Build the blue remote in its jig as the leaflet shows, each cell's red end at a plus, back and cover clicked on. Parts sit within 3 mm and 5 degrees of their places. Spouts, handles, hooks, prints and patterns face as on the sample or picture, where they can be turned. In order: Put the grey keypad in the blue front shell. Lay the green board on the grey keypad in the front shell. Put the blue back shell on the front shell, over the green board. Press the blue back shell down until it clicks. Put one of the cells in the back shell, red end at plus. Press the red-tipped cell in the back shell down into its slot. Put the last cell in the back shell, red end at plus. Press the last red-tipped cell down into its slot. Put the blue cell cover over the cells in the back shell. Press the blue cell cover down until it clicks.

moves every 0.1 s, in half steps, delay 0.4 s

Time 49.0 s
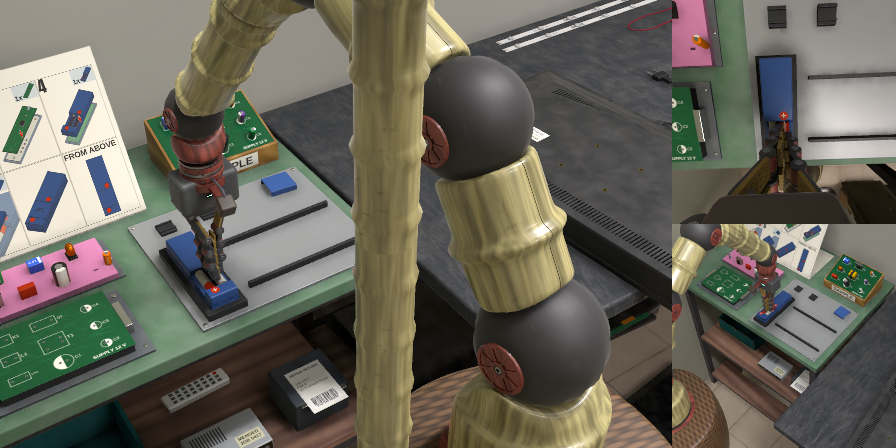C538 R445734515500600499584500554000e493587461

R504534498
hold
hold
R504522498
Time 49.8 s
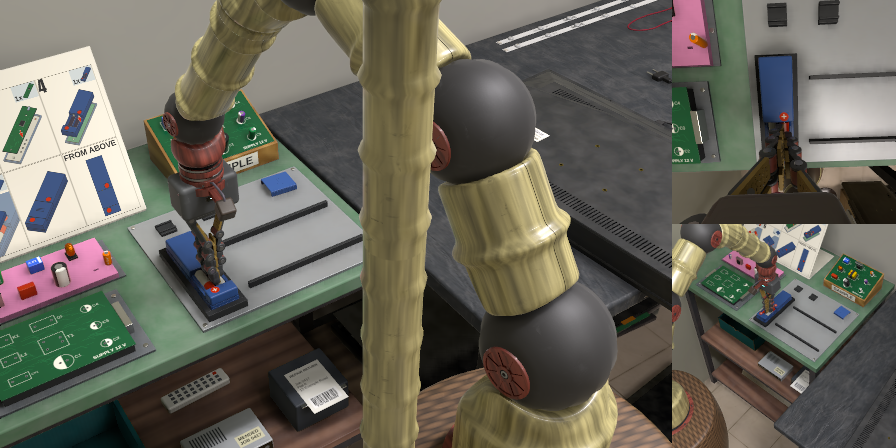C538 R445735515500600499584500554000e492589462

R523476544500470500540
R529492573500454500540
R530496598500442500540
R533498608500436500540
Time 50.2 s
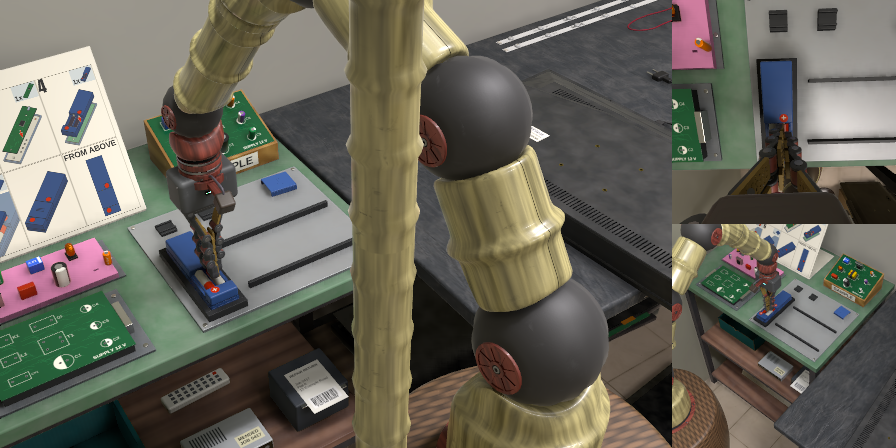C538 R445731518500600500581500559000e494586461

R534498606503434500540
R535496605503434500540
R535494605503434500534
R534494606503434500500
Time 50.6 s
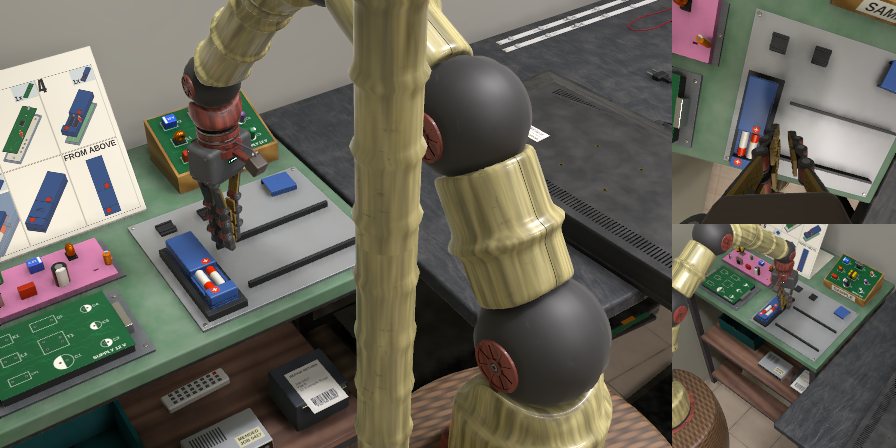C538 R451731537500600498552502585021e497592471

R534496606503434500500
R534498606502434501500
R532498602502436501500
R528502584504446501500
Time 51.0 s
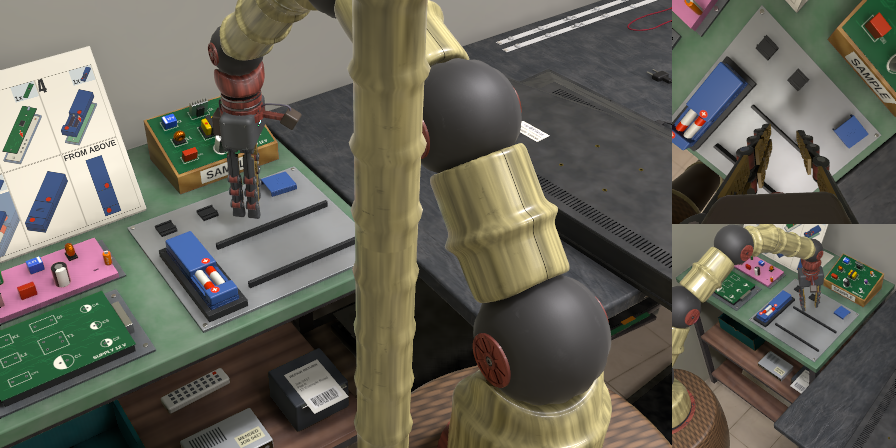C538 R458730560500600499506501600040e501602483

R521506562504460501500
R512512531503476500500
R506514512
R503510500
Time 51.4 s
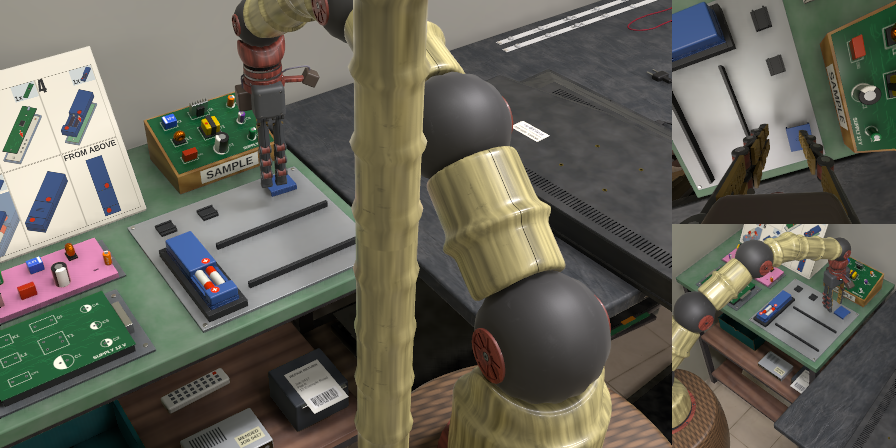C538 R465731581500600498461501592056e504616494

hold
hold
hold
hold
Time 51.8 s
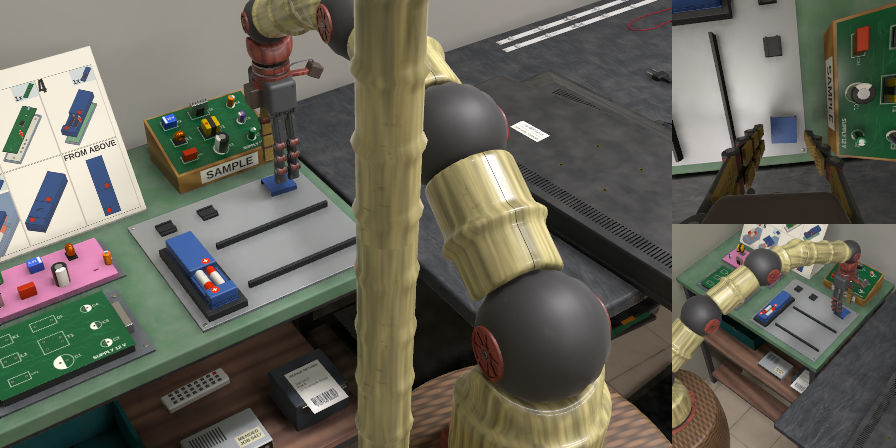C538 R466734586500600499452501588064e504622497

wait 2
R502502497499500502500
R502510494
R504524495
R502534497
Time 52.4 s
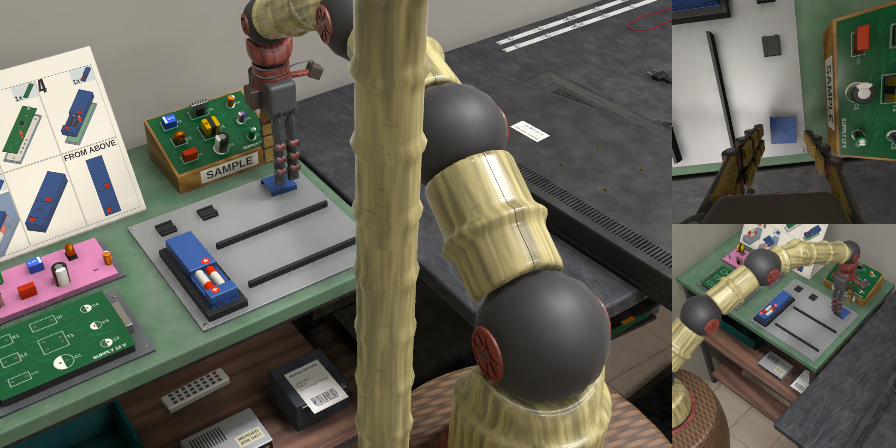C538 R466734586500600499452501588064e504621497

R502530497
R501518498500502500481
R503504500
hold
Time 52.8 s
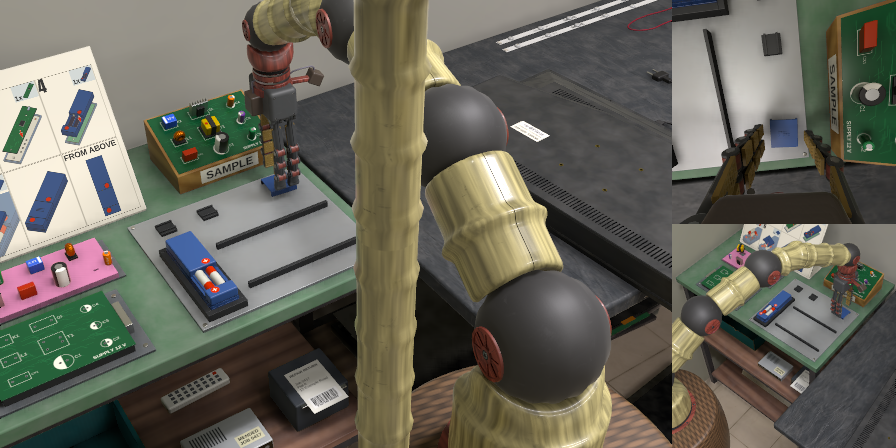C538 R466738586500600499452501588064e504623498

hold
hold
hold
hold
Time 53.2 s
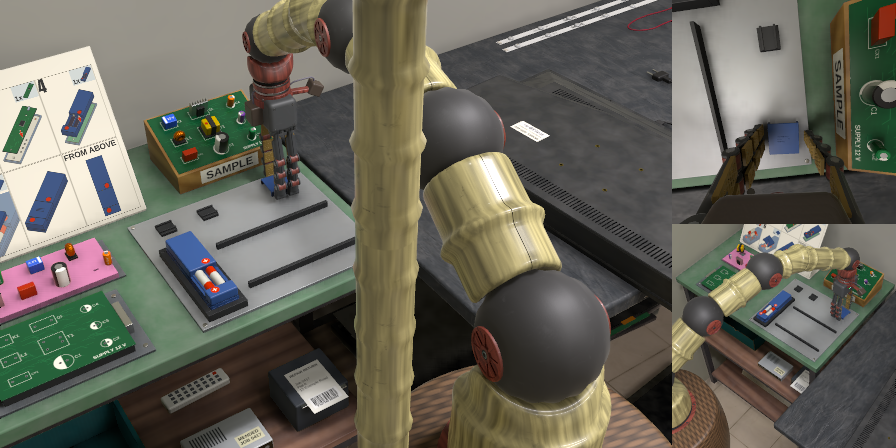C538 R466742586500600499453501588063e504626499

hold
R502486494502502501500
R499472484502506501497
R491444461502522501500
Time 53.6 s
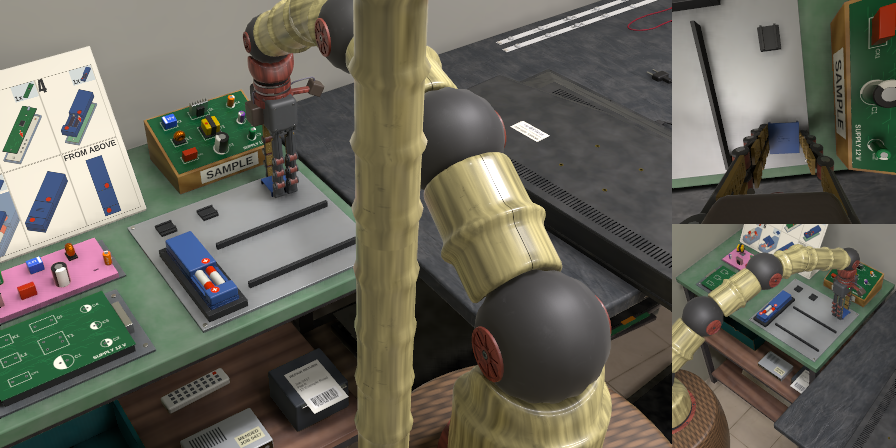C538 R466742586500600499453501588047e504626499

R482430433502538501500
R474436410502550504500
R471460397500560503500
R470482394500564503500
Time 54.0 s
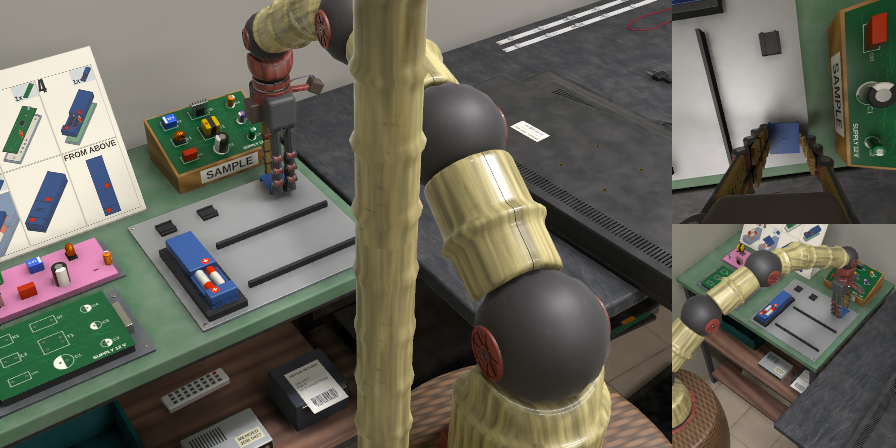C538 R465737582499600500459500591047e504619495

R467494395499564504500
R469498393498562506500
R470498394498562506500
R469496393500564507500
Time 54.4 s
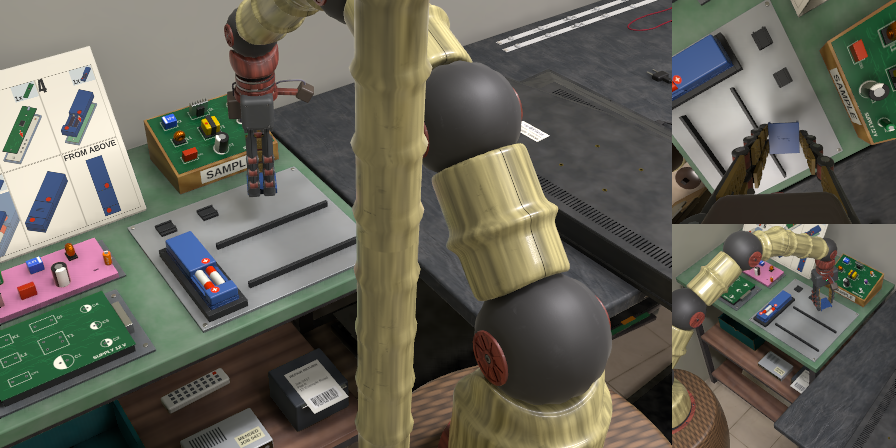C538 R459728564498600503494497600047e503603485

R469496393500564507500
R469496393498562506500
R471496397498560506500
R477496416498550506500
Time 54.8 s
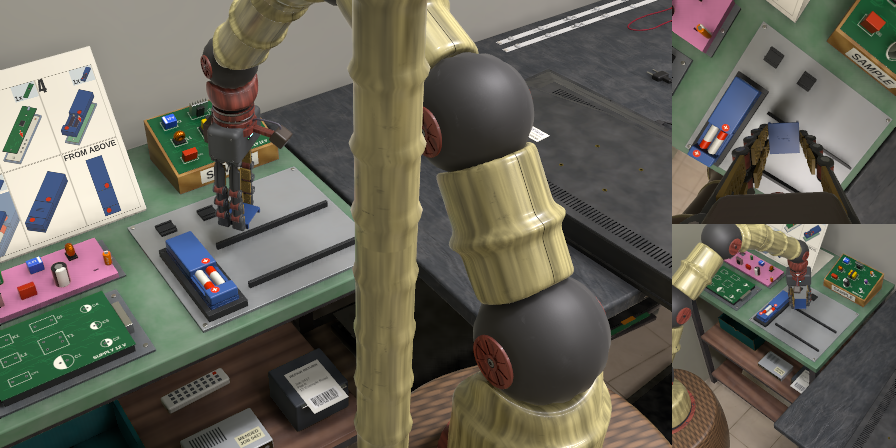C538 R451728539495600506545497589047e499590469

R483498438498538506500
R492500467498522503500
R499502487
hold
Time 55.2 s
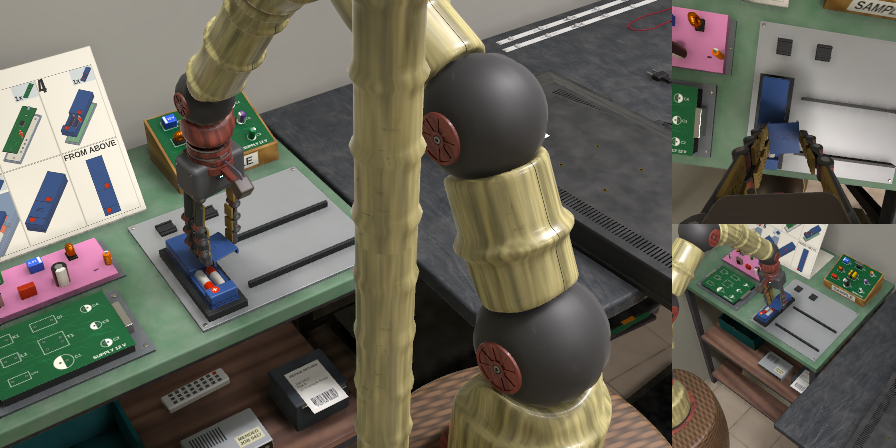C538 R445728520495600508576499565047e497584460

hold
hold
hold
hold
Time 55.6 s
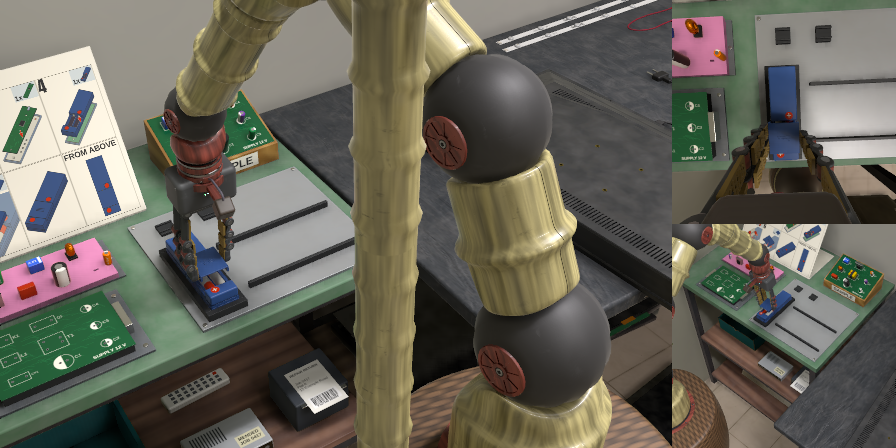C538 R443729514494599508584500554047e496582455

hold
hold
R503502500
R504506501
R505510496
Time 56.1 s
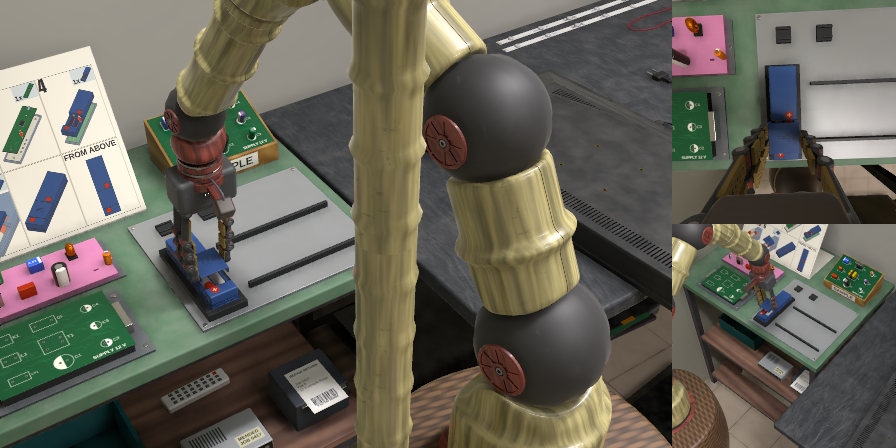C538 R443729514494599508584501554047e496582455

R506512495
R505514494
R505512494500502500500
R504510498495502496500
R502508501490500493500
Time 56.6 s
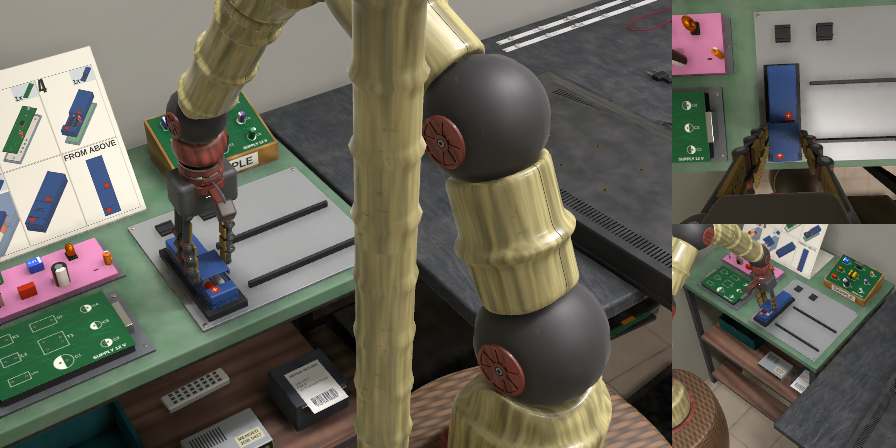C538 R444731514494600508584501554047e495584456

R500510503487500493500
R500506503489500495500
Re482514522
R503500500498500499500
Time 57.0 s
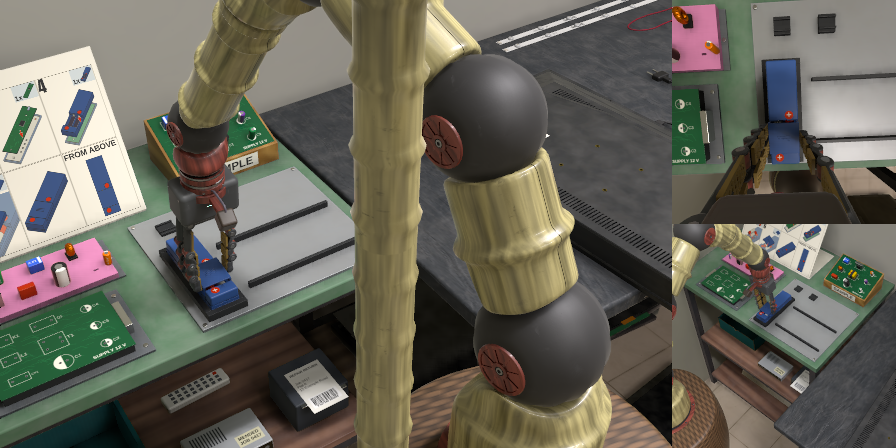C538 R444734513496600506584500554047e493586458

hold
hold
R503500500500500500508
R503498500
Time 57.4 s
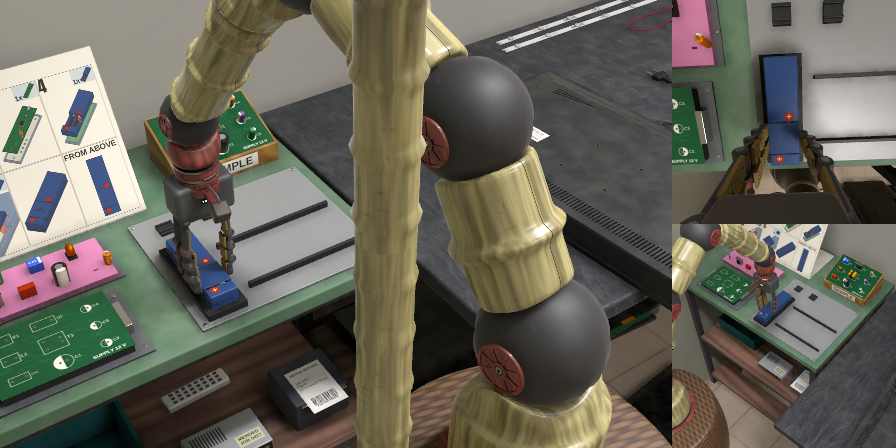C538 R443735514500600499584501554047e492588461

hold
hold
hold
hold
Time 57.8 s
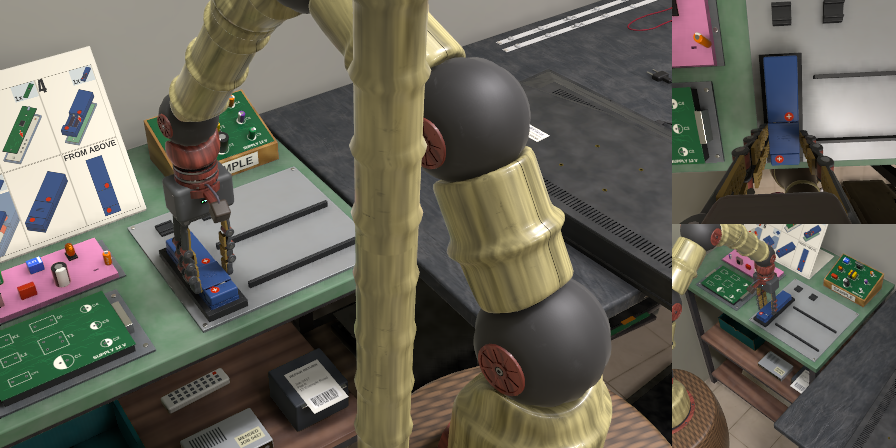C538 R443735514500600499584500554047e492588461

R503488500
R504482498
R502480497
R502482497500500500472
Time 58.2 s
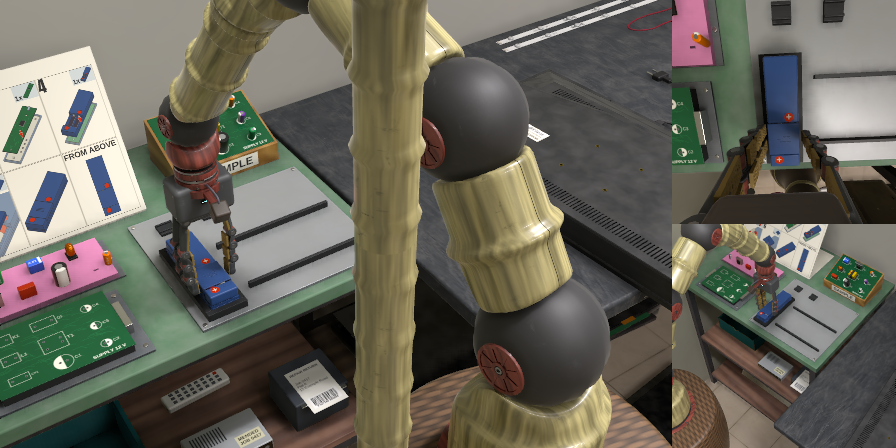C538 R443736514500600499584500554056e492589461

R503486500
R503490500
hold
R503494500
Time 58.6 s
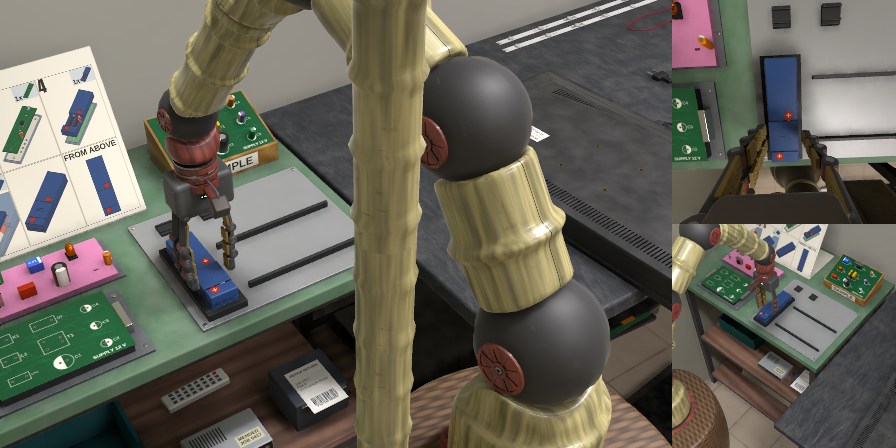C538 R444733514500600499584500554055e493587460

R503496500
R501498498
R501504498
R503510500
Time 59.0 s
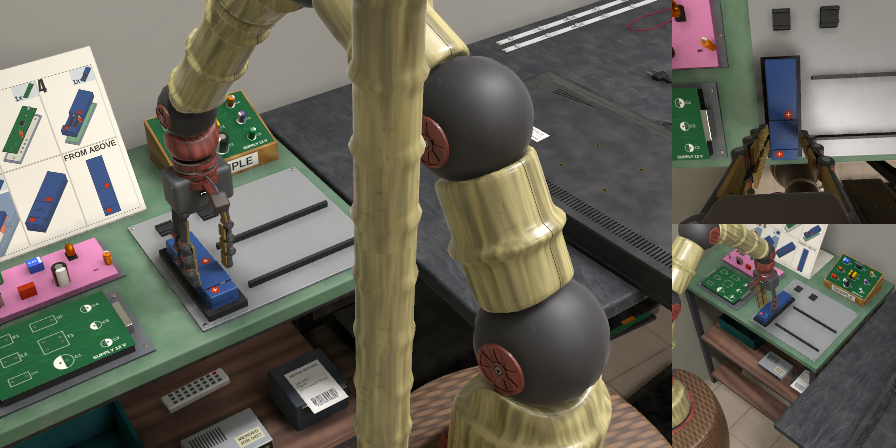C538 R444732514500600499584500554041e493586460

R504518498
R504524498
R504530498
R504536498
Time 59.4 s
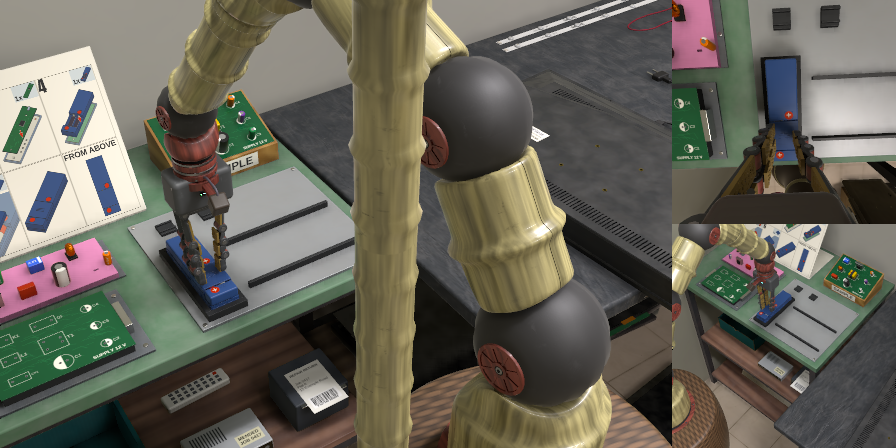C538 R443733514500600499584500554027e492587460

hold
hold
R504522498
R504506498
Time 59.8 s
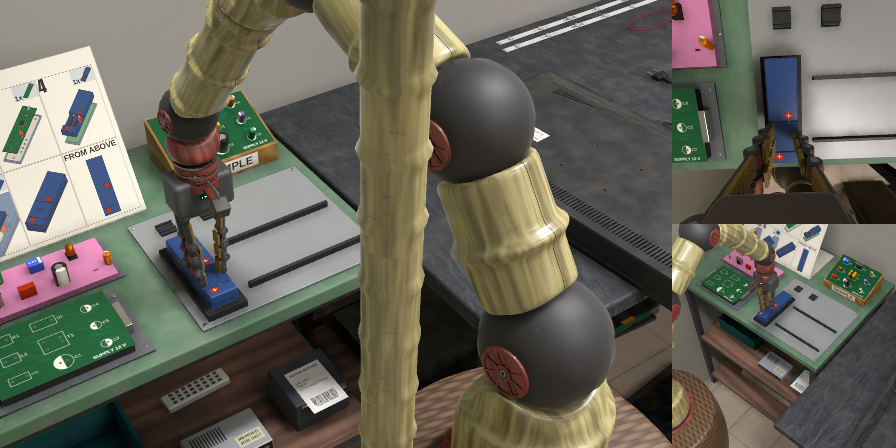C538 R443734514500600499584501554028e492588461

R505472496
R512432494502500501540
R529400484502500501540
R546400474502500501540
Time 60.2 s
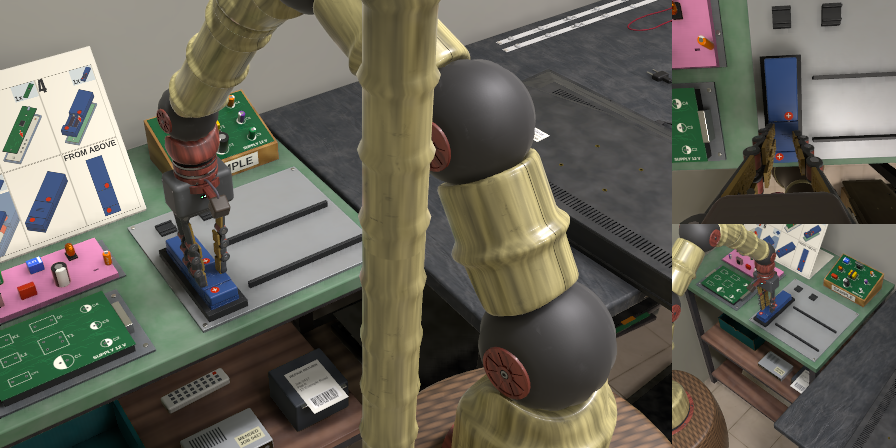C538 R443734514500600499584500554027e492588461

R538426481500500500540
R517456493498500499540
R502482501498500499540
R499496502498500499537
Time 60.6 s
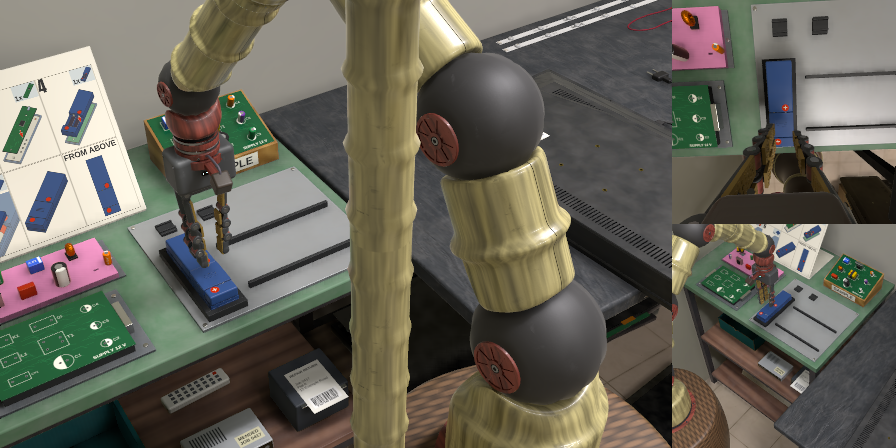C538 R448718512500600500584500554033e500577453

hold
hold
hold
hold
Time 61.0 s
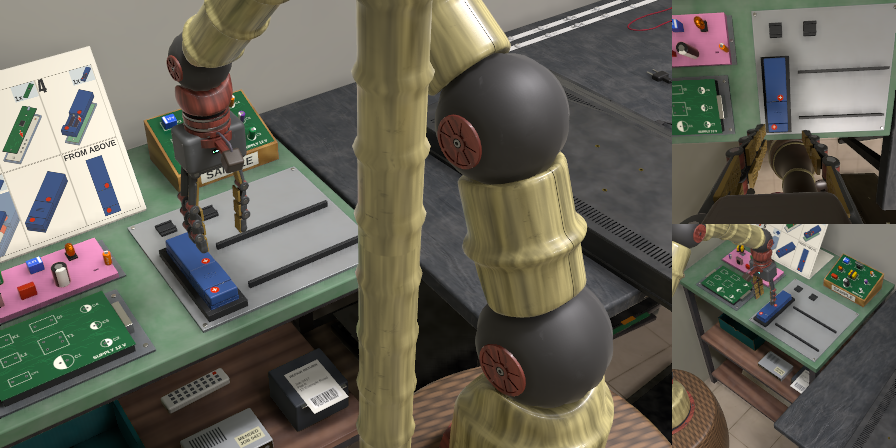C538 R450712511500600499584500554066e502574451

hold
hold
hold
hold
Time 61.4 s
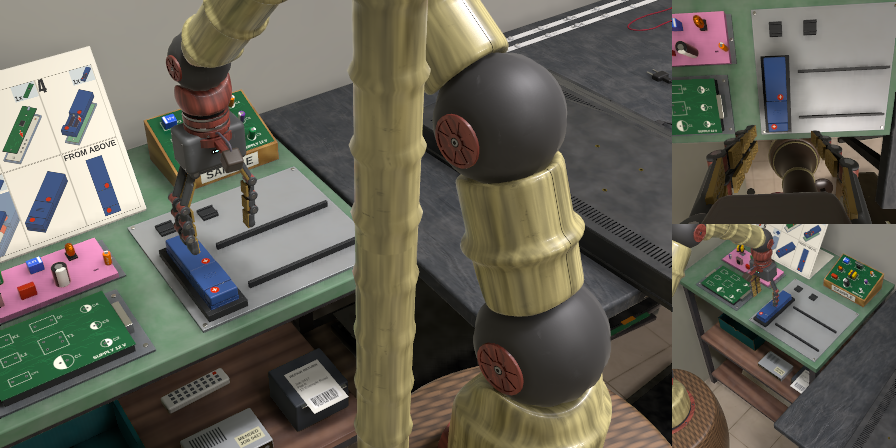C538 R450712511500600499584500554085e503574451

hold
hold
hold
hold
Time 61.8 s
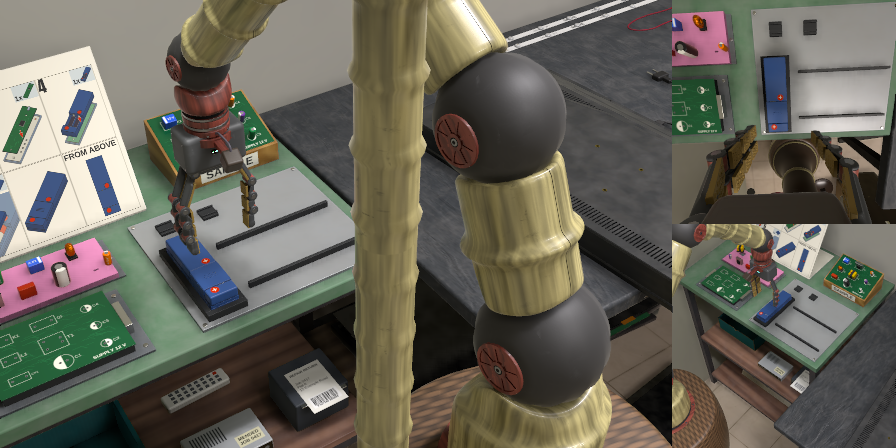C538 R450712511500600499584500554086e503574451

hold
hold
hold
hold
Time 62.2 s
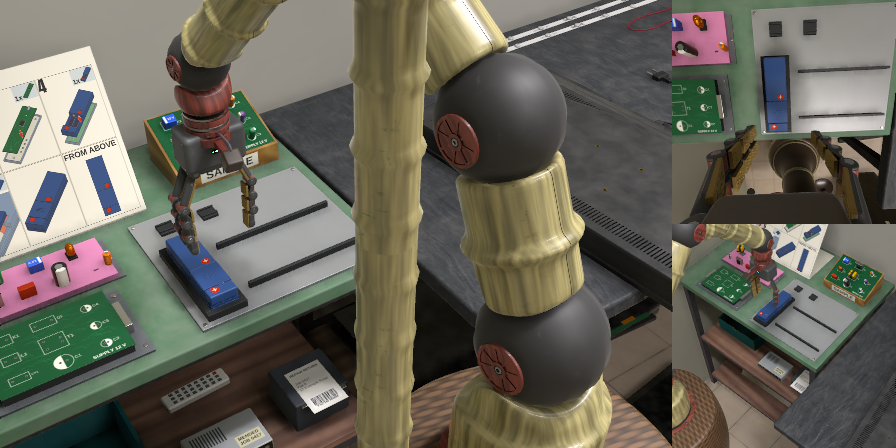C538 R450712511500600499584500554085e503574451

hold
hold
hold
hold
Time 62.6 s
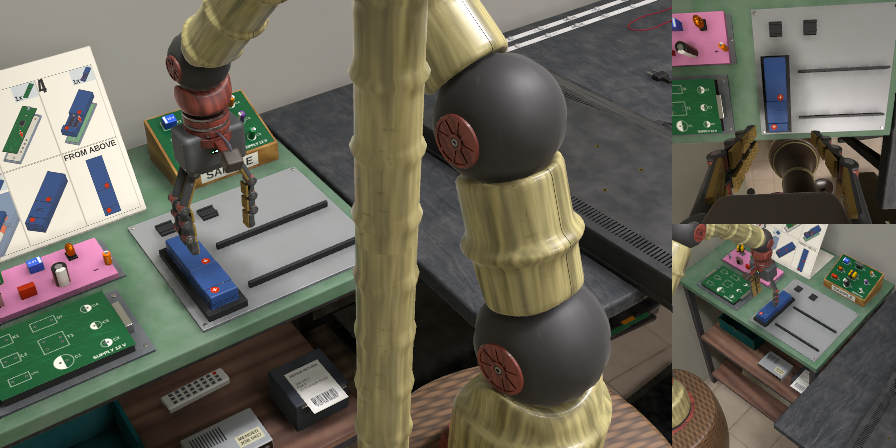C538 R450712511500600499584500554085e503574451

done
